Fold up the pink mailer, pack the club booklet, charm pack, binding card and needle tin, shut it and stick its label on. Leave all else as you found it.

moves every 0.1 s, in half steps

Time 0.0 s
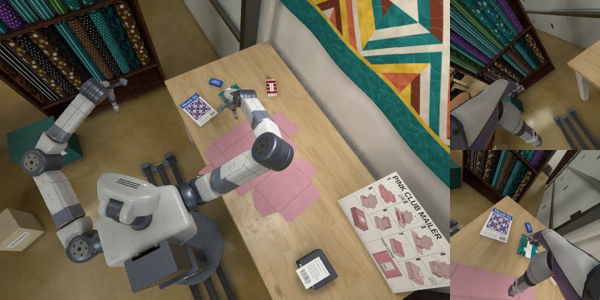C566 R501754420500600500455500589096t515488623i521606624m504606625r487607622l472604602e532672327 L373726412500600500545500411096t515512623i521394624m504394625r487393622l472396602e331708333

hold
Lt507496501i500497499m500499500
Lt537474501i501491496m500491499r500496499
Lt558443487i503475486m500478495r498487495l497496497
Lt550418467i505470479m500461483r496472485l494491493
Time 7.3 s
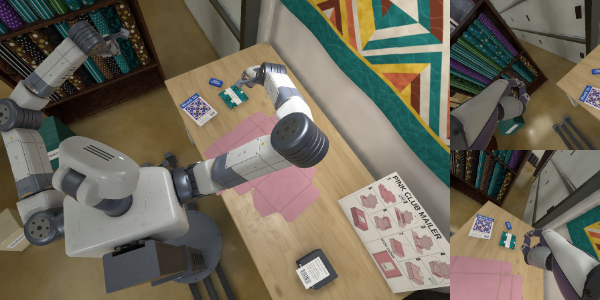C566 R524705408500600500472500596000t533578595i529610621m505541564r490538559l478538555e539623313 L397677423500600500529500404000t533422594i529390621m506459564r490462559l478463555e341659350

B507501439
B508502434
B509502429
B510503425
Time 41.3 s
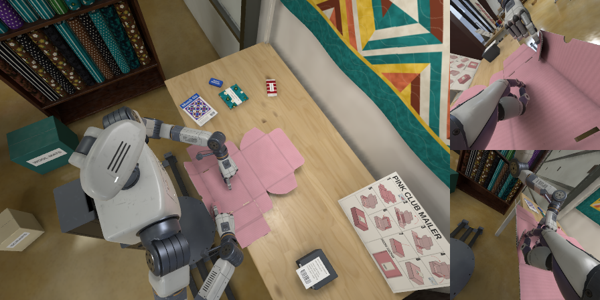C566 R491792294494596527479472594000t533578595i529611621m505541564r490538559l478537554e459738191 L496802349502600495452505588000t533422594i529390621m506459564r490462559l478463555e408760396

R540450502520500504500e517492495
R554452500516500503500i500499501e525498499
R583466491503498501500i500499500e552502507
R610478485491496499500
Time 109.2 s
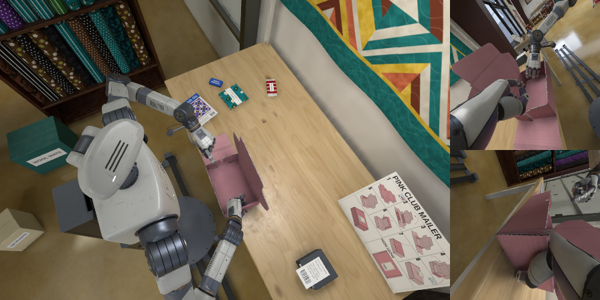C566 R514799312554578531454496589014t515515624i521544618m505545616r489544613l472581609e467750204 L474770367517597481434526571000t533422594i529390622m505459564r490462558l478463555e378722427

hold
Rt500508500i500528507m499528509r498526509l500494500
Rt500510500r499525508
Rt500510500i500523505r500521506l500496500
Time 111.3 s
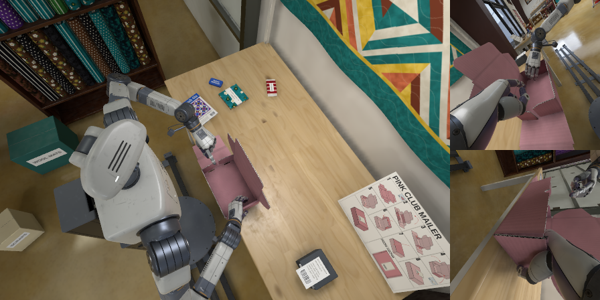C566 R517798309560575528462496592036t514527623i523581627m504573626r487573622l472575609e460750203 L475770367516597481434525571000t533422594i529390622m505459564r490462558l478463555e378722427

R506492492t502514497i498500499m500495499
R503496495t503522493i498490498m500493497r501500500l501500500
Rt503525490i498482498m500492497r500499500
Rt499484503i500496500m500504501r500498500
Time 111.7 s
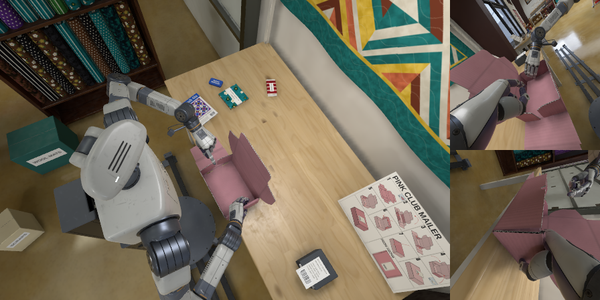C566 R518797308561574529462495593017t517540620i521577625m504567624r488574622l472576609e460749202 L475770367516597481434525571000t533422594i529390622m505459564r490462558l478463555e378722427

Rt499488504i500501500m500502501r500494500l500495500
Rt499495503i500499500m500499501l500495500
Rt501510498i500494499
R501504497t500506499i500498500m500499500
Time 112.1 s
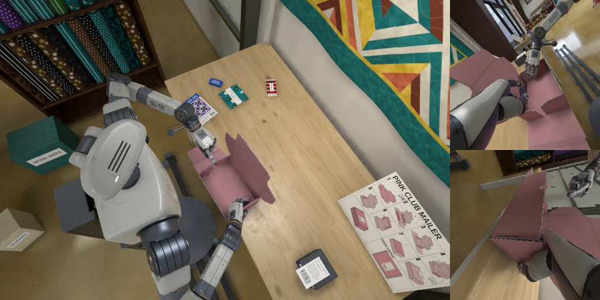C566 R518796308561574529462495592021t516535623i521571625m504569625r488569622l473571609e460749202 L474770367516597481434525571000t533422594i529390622m505459564r490462558l478463555e378722427

Rt500499500m500498500l500498500
R500504500t500497501l500497500
hold
Ri500501500m500499500
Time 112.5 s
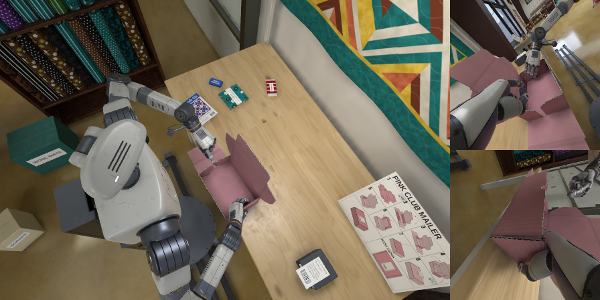C566 R518797308561574529462495592023t515533623i521572625m504569625r488568622l473568609e461749202 L474770367516597481434525571000t533422594i529390622m505459564r490462558l478463555e378722427

Rt500499501
Rt500501500
Rt501511497i500495499m500497499r500498499
Rt502521492i500489498m500494498r500497499
Rt503526488i500486496m500491497r500496499
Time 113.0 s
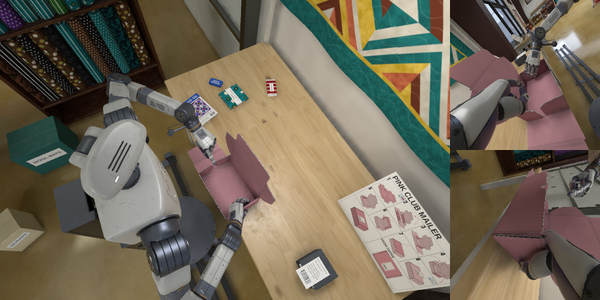C566 R518797308561574529462495592011t516540622i521565624m504567625r488568621l473568609e461749202 L475770367516597481434525571000t533422594i529390622m505459564r490462558l478463555e378722427

Rt503525488i499488497m500491497r500495499
Rt503522488i499492497m501492497r500493498l500497500
Rt503523488i499490497m501490497l500498500
Rm501489497l500498500
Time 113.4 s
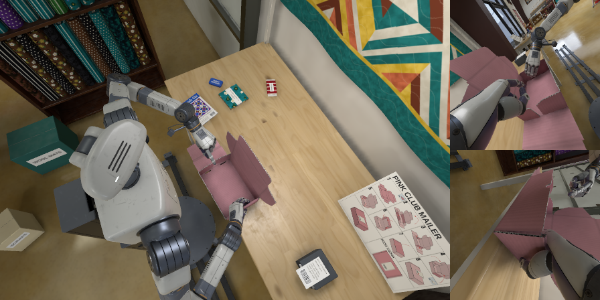C566 R518797308561574529462496592005t516543621i520562623m504564624r487565621l473566609e460749202 L475770367516597481434525571000t533422594i529390622m505459564r490462558l478463555e378722427

Rt503524488i500489497l500498500
Rt503525487i500489497
Rm500489496l500498500
Rt503526486i500488496
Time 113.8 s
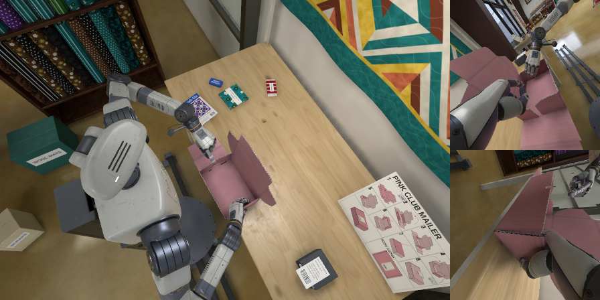C566 R518797308561574528462496592005t516543621i520561623m504563625r487565621l473565609e460749202 L475770367516597481434525571000t533422594i529390622m505459564r490462558l478463555e378722427

R500498500l500498500
hold
hold
hold
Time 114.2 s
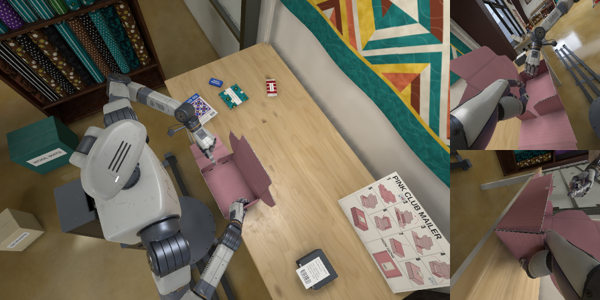C566 R518797308561574528462496592004t516543621i521561623m504563625r487564621l473564609e460749202 L475770367516597481434525571000t533422594i529390622m505459564r490462558l478463555e378722427

R500506500t502524488i499490497r500497500l500498499
R500512500t501520491i500493498m500491497
R500516500t501516493i500494498m500492497r500498500l500499500
R500520500t500514495i500496499m500493498r501497500
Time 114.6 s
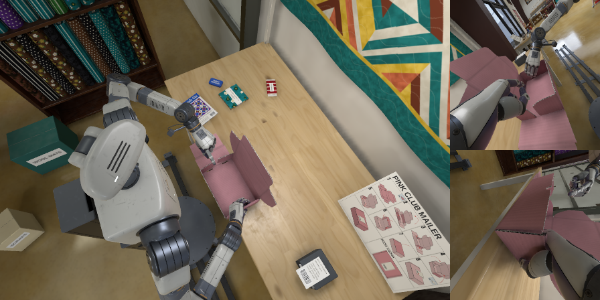C566 R518797308561574529462495593005t516542622i521561623m503562625r487564621l472563609e461749202 L474770367517597481434525571000t533422594i529390622m505459564r490462558l478463555e378722427

R499524498t500513495i500497499m501494498
R499528498t501512495i500498499m501495498r500498500l500499500
R501528497t502511496r500498499
Rt502510496l500499500
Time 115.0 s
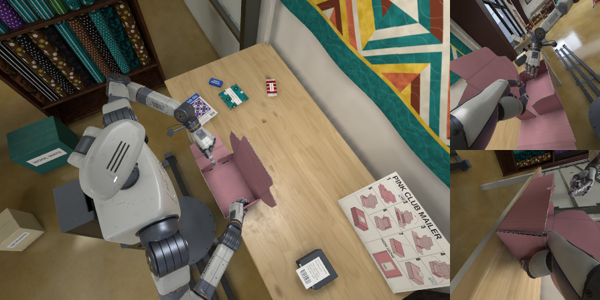C566 R518798308560575528463495593005t514541622i521561623m504562625r487563622l472563609e461749202 L474770367517597481434525571000t533422594i529390622m505459564r490462558l478463555e378722427

Ri500499500m500496499
Rt502510497l500499500
Rr500499500
Rt503509497
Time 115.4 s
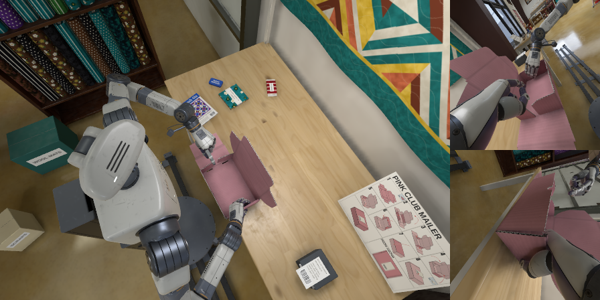C566 R518798308560575528463495593006t514541622i521562624m504562625r488563621l472563609e461749202 L474770367517597481434526571000t533422594i529390622m505459564r490462558l478463555e378722427

Rt503510497m501495499l501498500
R502522499i500498500 L495508506501500502500
R502516499 L481520514503498503500
R502510499 L467532521506496505500
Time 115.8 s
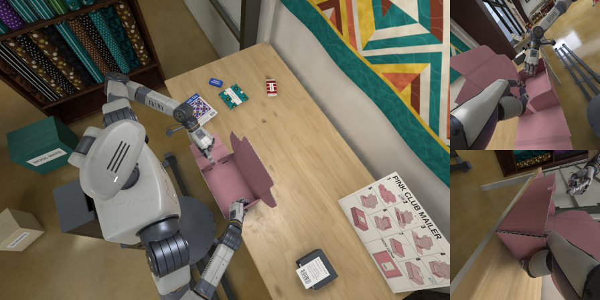C566 R517798308560575528463495593006t514541623i521561624m504562625r487563621l473562610e461749202 L473771368516597481433524570000t533422594i529390622m505459564r490462558l478463555e377721427

R502506499t503511496m500495498 L462536525506496506500
R500504500496500495500i500498499l500498499 L469530520
R499502504488500489500t502511496r500498500 L485516511
R497502505486500488500
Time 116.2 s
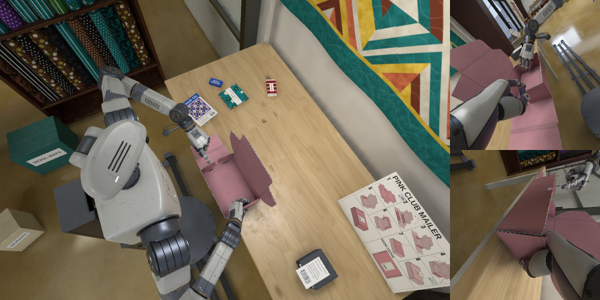C566 R517798308562574524462501593006t515541623i521561624m504562625r487563622l473561609e460751204 L467777372514598484432521570000t533422594i529390622m505459564r490462558l478463555e373714429

Rl500499500 L500500500
Rr500498499
hold
hold
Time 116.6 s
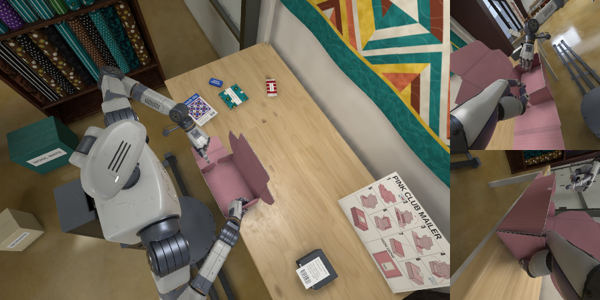C566 R517798308564574522462505593006t515541623i521561624m504562625r487562621l472561609e457752206 L467777372514598484432521570000t533422594i529390622m505459564r490462558l478463555e373714429

Rt501511496
hold
L498500501
L496500501
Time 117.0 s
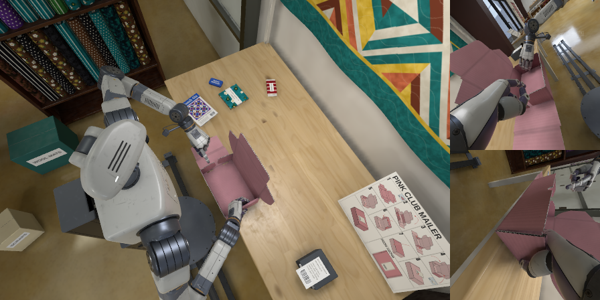C566 R517798308564574522462505593006t514541623i521561624m504562625r487562621l472561609e457752206 L466777372513598484432521570000t533422594i529390622m505459564r490462558l478463555e373713429

hold
hold
hold
L502516499502500499500
L502532499
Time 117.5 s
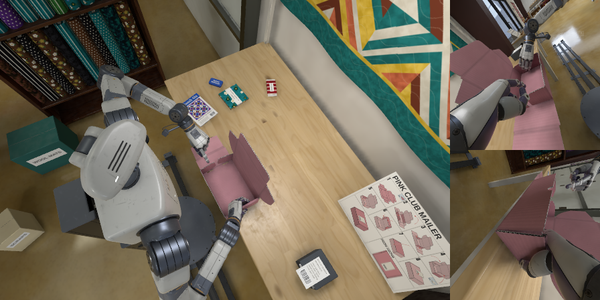C566 R517798308564574522462505593006t514541623i521561624m504562625r487562621l472561609e457752206 L466777372514598485432521570000t533422594i529390622m505459564r490462558l478463555e373713429

L502540499502500499500
Rt501511496 L501534502
L501526502
L503518501
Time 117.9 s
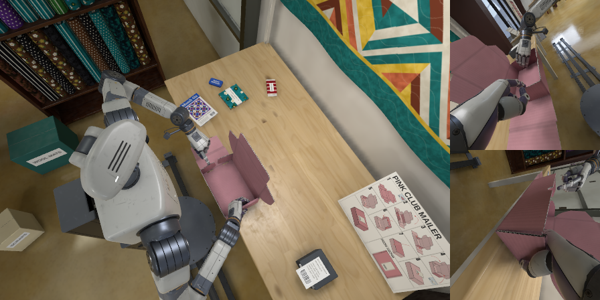C566 R517798308564574522462505593006t514541623i521561624m504562625r487562621l472561609e457752206 L466784372514598485432520570000t533422594i529390622m505459564r490462558l478463555e373718427

L504514501
L505510503
Ri500498500l501499500 L506508505
L508510504
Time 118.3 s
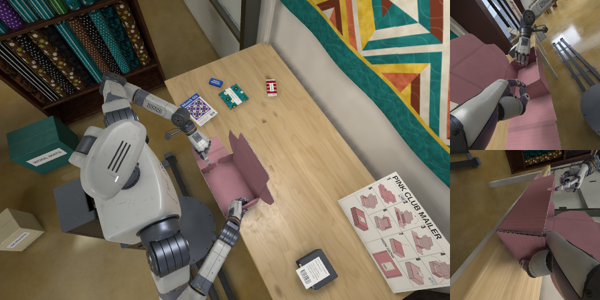C566 R517798308564574522463505593006t514541623i521561624m504562625r487562621l473561609e457752206 L467786373514598485432520570000t533422594i529389621m505459564r490462558l478463555e373720426

L508510504
L508510504
Rl500499500
L503502501
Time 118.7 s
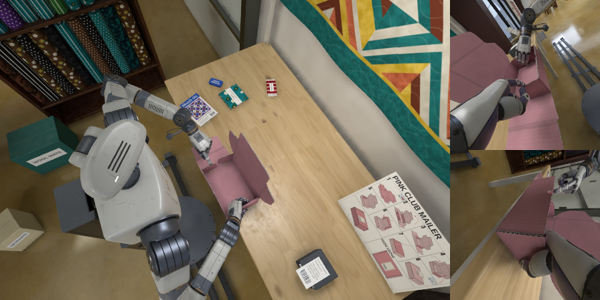C566 R517798308564574522463505593006t514541623i521561624m504562625r487562621l473561610e457752206 L468787373514598485432521570000t533422594i529388621m505459564r490462558l478463555e374722425

L501486502i499503501
L505468503
L520464511i499503501
Rt500512495m500494498l500498499 L536474520i500501500
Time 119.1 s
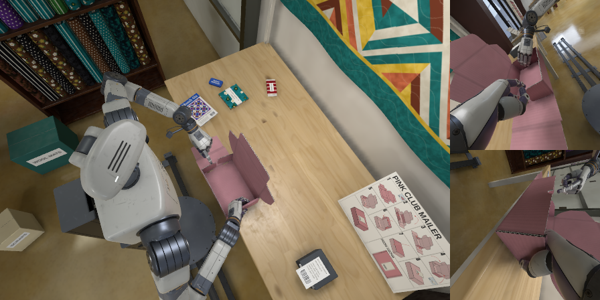C566 R517798308564574522463505593006t514541623i521561624m504562625r487562621l473561610e457752206 L470783374514598485432520570000t533422594i528391622m505459564r490462558l478463555e374720427

L551488530i501500500
Rt500512496 L559496534
Rl500499500 L561500535i500499500
L554502533
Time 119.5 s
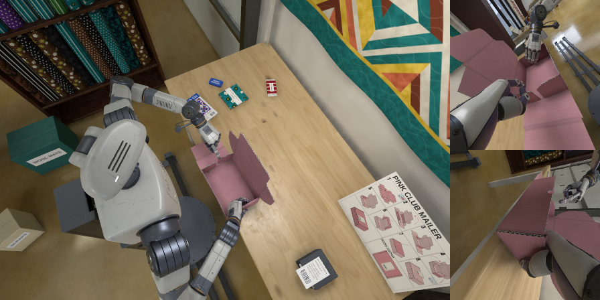C566 R517798308564574522462505593006t514541623i521561624m504561625r487562621l472561609e457752206 L480781380514598485432520570000t533422594i529391622m505459564r490462558l478463555e381726426

L536510522
L516518510
L502522499
L497518497
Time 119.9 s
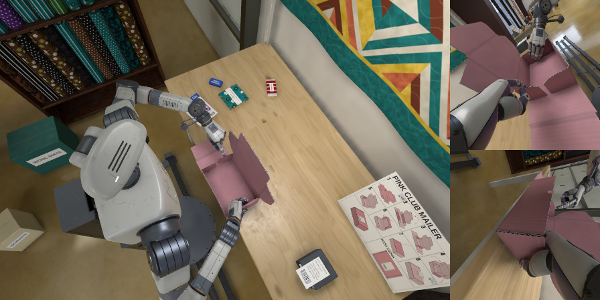C566 R517798308564574522462505593006t514541623i521561624m504562625r487562621l472561609e457752206 L485784383514598485432520570000t533422594i529390622m505459564r490462558l478463555e385730425

L495514497
L493510498
L492508496
L492510494i501501500
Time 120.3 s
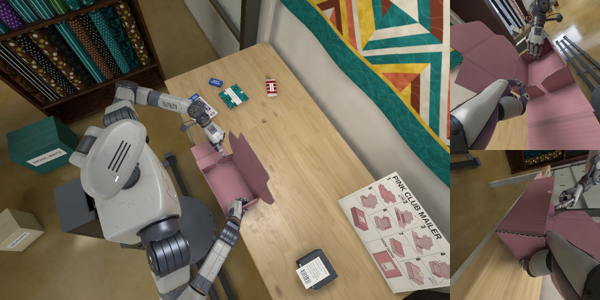C566 R517798308564574522462505593006t514541623i521561624m504562626r487563621l472561609e457752206 L484786383514598485432521570000t533422594i528389621m505459564r490462558l478463555e384730425

L492512494
L491512497
L493508498i501504501
Li501505502
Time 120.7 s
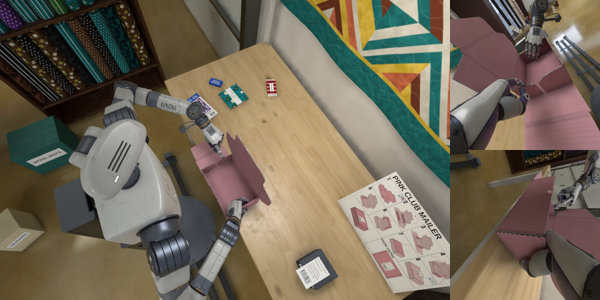C566 R517798308563574522462505593006t514541623i521561624m504562626r487563621l472561609e457752206 L482788382514598485432521570000t533422594i528387620m505459564r490462558l478463555e383730424

hold
Li501505502
Li501506502
Li501507502
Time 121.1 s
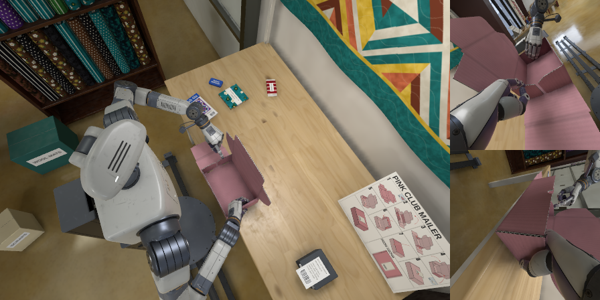C566 R517798308563574522462505593006t514541623i521561624m504562626r487563621l472561609e457752206 L482787382515598485432521570000t533422594i529388620m505459564r490462558l478463555e383730424

hold
Li501506502
Li500506502
R502504499
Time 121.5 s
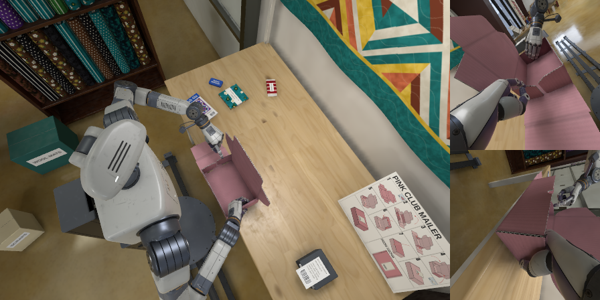C566 R517798308563574522462505593006t514541623i521561624m504562626r487563621l472561609e457752206 L482787382515598485432521570000t533422594i529390621m505459564r490462558l478463555e383730424

R502508499 Li500506502
R502514499
R502518499t501512495 Li500505502
R501524497 Li500505502
